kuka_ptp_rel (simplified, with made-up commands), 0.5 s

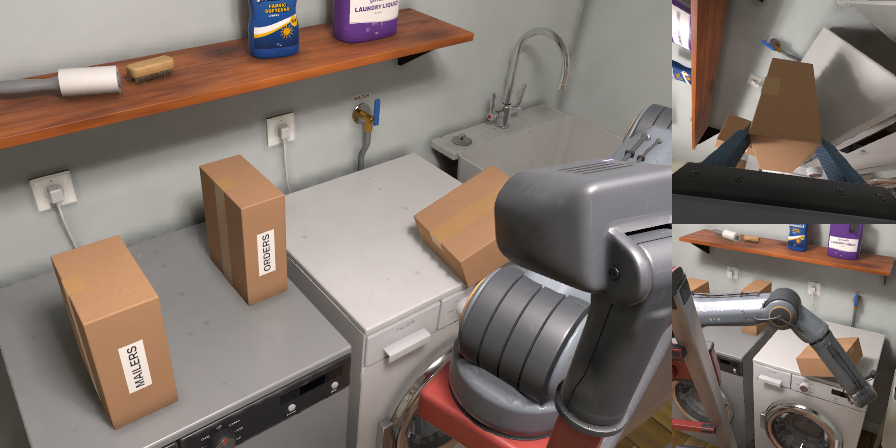R joints 91 73 69 68 87 -71, 239 -639 976, 93 24 -27, -17 -36 -92, 99. Torso joints 787. Camera -147 538 1774, 52 -63 -58, -76 -65 3

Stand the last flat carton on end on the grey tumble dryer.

PTP_REL {A1 -4.78, A2 -14.64, A3 15.21, A4 -8.04, A5 -4.82, A6 -12.84}
GRIP(93.2)
